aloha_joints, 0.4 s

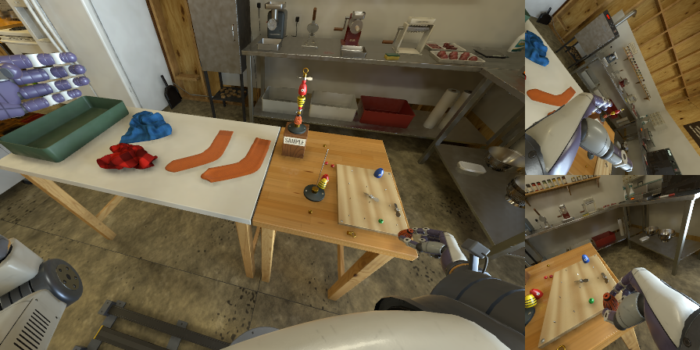R joints -49 2 55 133 53 -40 48, 256 -500 860, 73 24 -64, 31 -95 0, 12, tips 15 27 124, 15 66 125, 7 44 66, -10 41 59, -22 41 53. L joints 48 21 17 119 83 -92 93, 478 182 1300, -4 -100 7, -98 6 20, 96, tips 15 12 123, 21 -106 124, 4 -106 125, -13 -107 122, -28 -104 102. Torso joints 675. Camera 126 -22 1386, 66 -19 -73, -27 -96 0
[0.841, 0.366, 0.296, 2.085, 1.440, -1.602, 1.619, 1.00, 0.015, 0.012, 0.123, 0.021, -0.106, 0.124, 0.004, -0.106, 0.125, -0.013, -0.107, 0.122, -0.028, -0.104, 0.102, -0.848, 0.029, 0.965, 2.314, 0.921, -0.702, 0.842, 0.13, 0.015, 0.027, 0.124, 0.015, 0.066, 0.125, 0.007, 0.044, 0.066, -0.010, 0.041, 0.059, -0.022, 0.041, 0.053, 0.675]

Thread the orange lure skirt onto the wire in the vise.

[0.841, 0.366, 0.296, 2.084, 1.440, -1.602, 1.618, 1.00, 0.015, 0.012, 0.123, 0.021, -0.106, 0.124, 0.004, -0.106, 0.125, -0.013, -0.107, 0.122, -0.028, -0.104, 0.102, -0.690, 0.212, 0.926, 2.458, 0.801, -0.978, 1.042, 0.00, 0.015, 0.035, 0.122, 0.016, 0.058, 0.123, 0.007, 0.044, 0.065, -0.010, 0.042, 0.058, -0.021, 0.042, 0.052, 0.675]
